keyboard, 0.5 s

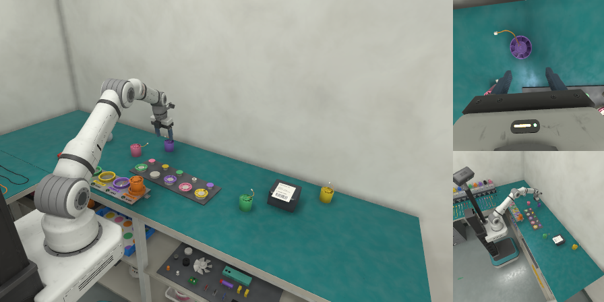R -283 693 1372, 9 98 16, 89 -1 -46, 72. Base. Camera 807, 3 48 87, 100 -7 0

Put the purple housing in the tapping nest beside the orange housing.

> d6 f17 w39 i1 e2
